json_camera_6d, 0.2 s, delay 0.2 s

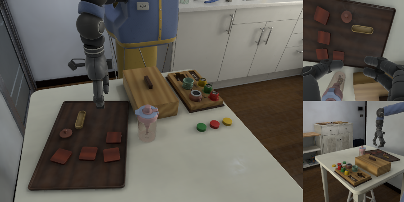R -179 -10 796, -2 78 63, -13 -62 77, 49, tips 0 -36 159, 15 35 161, -15 35 161. Camera 636, 3 -78 -62
{"arm": {"position": [-0.179, -0.010, 0.796], "rotation": [-0.992, 0.065, -0.109, -0.126, -0.625, 0.771], "gripper": 0.049, "thumb": [0.000, -0.036, 0.159], "index": [0.015, 0.035, 0.161], "middle": [-0.015, 0.035, 0.161]}}

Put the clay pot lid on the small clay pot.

{"arm": {"position": [-0.270, 0.037, 0.784], "rotation": [-0.945, 0.179, -0.272, -0.325, -0.594, 0.736], "gripper": 0.049, "thumb": [0.000, -0.036, 0.159], "index": [0.015, 0.035, 0.161], "middle": [-0.015, 0.035, 0.161]}}
